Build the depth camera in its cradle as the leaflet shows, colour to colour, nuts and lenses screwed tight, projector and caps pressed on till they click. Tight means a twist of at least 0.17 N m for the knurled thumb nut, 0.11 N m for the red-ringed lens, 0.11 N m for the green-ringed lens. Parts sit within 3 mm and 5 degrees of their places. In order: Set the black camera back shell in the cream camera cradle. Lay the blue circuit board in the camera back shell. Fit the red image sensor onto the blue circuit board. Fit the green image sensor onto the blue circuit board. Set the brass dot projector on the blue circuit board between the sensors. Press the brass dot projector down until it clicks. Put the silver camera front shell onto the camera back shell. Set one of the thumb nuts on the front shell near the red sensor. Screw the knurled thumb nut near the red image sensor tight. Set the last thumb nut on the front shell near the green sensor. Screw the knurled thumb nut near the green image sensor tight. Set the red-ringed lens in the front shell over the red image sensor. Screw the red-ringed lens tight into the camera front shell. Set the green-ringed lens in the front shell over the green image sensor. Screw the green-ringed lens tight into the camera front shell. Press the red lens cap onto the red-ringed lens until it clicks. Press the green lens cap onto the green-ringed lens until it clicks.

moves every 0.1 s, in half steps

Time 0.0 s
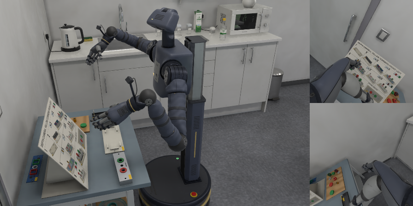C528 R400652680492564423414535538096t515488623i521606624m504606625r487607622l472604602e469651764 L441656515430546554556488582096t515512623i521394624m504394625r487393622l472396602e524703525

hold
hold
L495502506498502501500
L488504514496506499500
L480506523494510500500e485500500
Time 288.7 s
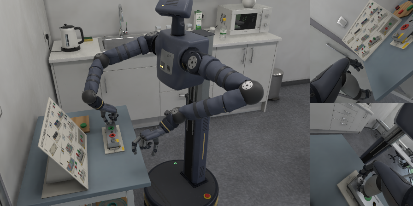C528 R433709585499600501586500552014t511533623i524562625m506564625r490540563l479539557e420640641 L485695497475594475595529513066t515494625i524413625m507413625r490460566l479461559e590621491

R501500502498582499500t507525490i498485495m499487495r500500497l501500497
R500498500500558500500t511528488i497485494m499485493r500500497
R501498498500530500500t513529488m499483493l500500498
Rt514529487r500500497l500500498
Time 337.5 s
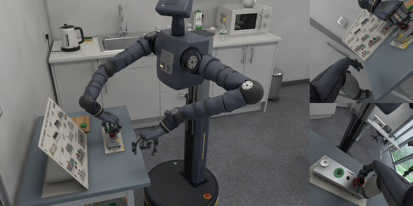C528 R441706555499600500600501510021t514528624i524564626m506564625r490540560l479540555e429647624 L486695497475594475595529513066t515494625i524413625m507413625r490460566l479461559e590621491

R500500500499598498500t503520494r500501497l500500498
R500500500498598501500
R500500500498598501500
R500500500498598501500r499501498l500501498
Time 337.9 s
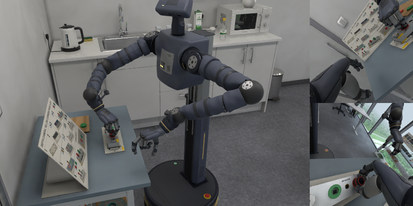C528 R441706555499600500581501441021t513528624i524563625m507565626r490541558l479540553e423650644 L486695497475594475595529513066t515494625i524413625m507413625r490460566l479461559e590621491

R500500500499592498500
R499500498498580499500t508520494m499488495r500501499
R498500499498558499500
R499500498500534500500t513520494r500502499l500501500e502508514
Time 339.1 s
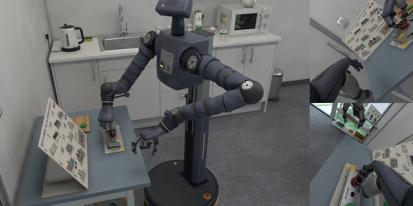C528 R440706555500600499500499400016t512530624i525565626m506557623r490543556l478542551e449686652 L486695497475594475595529513066t515494625i524413625m507413625r490460566l479461559e590621491

hold
R506504498502500499500t512519494
hold
Rt509513496i498490497m499500500
R506504500502498499500t503504499i499497499m499500500
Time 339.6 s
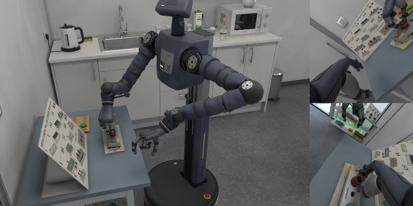C528 R440706555499600500499500400016t512530624i524565626m506557623r490543556l478542551e450686652 L486695497475594475595529513066t515494625i524413625m507413625r490460566l479461559e590621491

R506502500502496499500t500499500i500501500m500501500
Rt500498500i500502500m501503500
R505502503499490498500t501497500i500503500m501504500
R505500503499470498500t501496500i500504500m500506501
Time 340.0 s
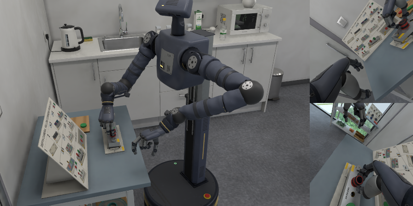C528 R440706555500600500503500400021t511528624i524568626m506560623r490543556l478542551e449686652 L486695497475594475595529513066t515494625i524413625m507413625r490460566l479461559e590621491

R502498501500448500500t503494501i500504500m500510502r500499502l500500503
R500500500500420500500t503496501i500502500m500511502r500498506l501498505
R500500500502398499500t502498500m501509501r500498504l501497504
R500498500500390500500t501500500m501503501r500498506l501498504e463448434
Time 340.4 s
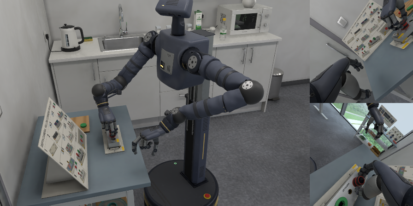C528 R441706555499600501555501417034t514523625i524571626m506572625r490541560l479540555e441678647 L486695497475593475595529513066t515494625i524413625m507413625r490460566l479461559e590621491

R499498498499388498500m500499500r500499505l500500503
R501498498499386498500e461416420
R501498498500388500500i499499500l500500502e460396416
R498498501500388500500m500499500r500500501e477392409
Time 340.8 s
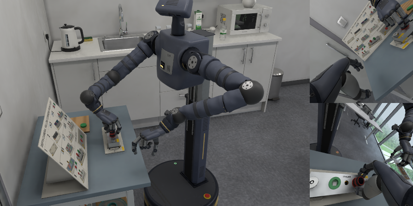C528 R441706555500600500599500485033t514523625i524571626m506571625r490540565l478540558e434661630 L486695496475593475595529513066t515494625i524413625m507413625r490460566l479461559e590621491

R498500501500388500500r500500501e500398402
R498498499500390500500e519404402
R499498498500394500500e535426414
R500498500500414500500
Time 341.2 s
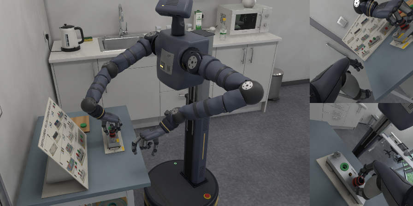C528 R441706555500600500579500561032t514523625i523570626m506571625r490540566l478539559e437642611 L486695496475594475595529513066t515494625i524413625m507413625r490460566l479461559e590621491

R501498502500438500500
R501500502500468500500
hold
hold
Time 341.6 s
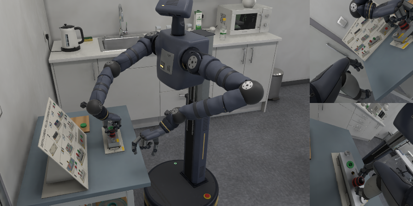C528 R441706555500600500558500581032t514523625i523570626m506571625r490540566l478539559e440640607 L486695497475594475595529513066t515494625i524413625m507413625r490460566l479461559e590621491

R500500500501500502500
Rt501506500i500494500m500495500
R500500500
R500500500500502500500i500493500m500495500
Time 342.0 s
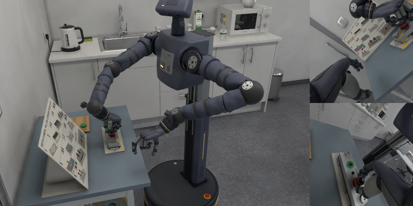C528 R441706555500600500558500581025t515527625i524567626m506567625r490540566l478539559e440640606 L486695497475594475595529513066t515494625i524413625m507413625r490460566l479461559e590621491

R500500500500504500500t500505500i500499499m500500499
R500500500500506500500t500506498i500495498m500497499
R500500500500510500500t501515495i499491497m500493497r500500497l501500498
R500500500500518500500t502523492i498486496m499488496
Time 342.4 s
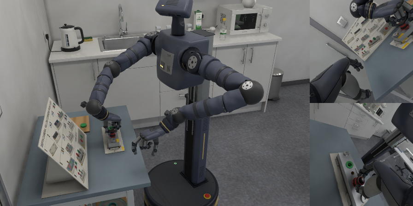C528 R441706555499600500563500577022t515529624i524565625m506566625r490540564l479539558e440640607 L486695496475594475595529513066t515494625i524413625m507413625r490460566l479461559e590621491

R500500500499538498500t503523492i498486496r500500497l501500497
R500500500499556498500r500500497
R500498500500562500500m500489496r500500497l500500498
R500498500500562500500t508522492r500500497l500500498
